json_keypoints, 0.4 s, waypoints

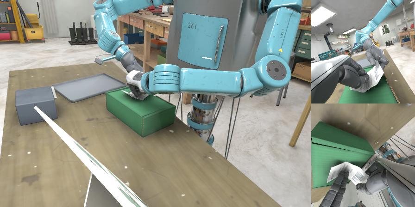R 374 -42 115, 22 97 -10, -66 7 -74, 2, tips 15 36 124, 16 61 125, 6 44 75. L 422 -35 86, -39 -40 -83, -19 92 -35, 0, tips 15 -47 122, 22 -51 126, 7 -49 124. Base. Camera 898 458 404, -67 -58 -46, -68 73 6
{"right": {"points": [348.0, -158.7, 127.9, 381.6, -43.1, 123.5, 367.3, -41.5, 107.4], "thumb": [15.3, 35.6, 124.4], "index": [15.8, 60.6, 125.4], "middle": [6.4, 43.8, 74.7]}, "left": {"points": [469.8, 12.3, 185.9, 420.5, -26.0, 82.9, 424.3, -44.3, 89.9], "thumb": [15.2, -47.0, 121.9], "index": [21.9, -50.7, 125.6], "middle": [7.3, -49.0, 124.4]}, "base": [0.0, 0.0, 0.000]}

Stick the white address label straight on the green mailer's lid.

{"right": {"points": [345.1, -157.0, 121.3, 378.4, -41.4, 116.5, 364.7, -39.9, 101.2], "thumb": [15.4, 41.2, 124.4], "index": [16.9, 52.7, 125.6], "middle": [6.3, 43.1, 74.0]}, "left": {"points": [469.6, 12.5, 182.0, 420.3, -25.7, 79.0, 424.3, -44.0, 85.8], "thumb": [18.6, -70.9, 108.4], "index": [18.9, -30.3, 114.8], "middle": [5.1, -40.4, 119.5]}, "base": [-0.4, 0.2, 0.000]}
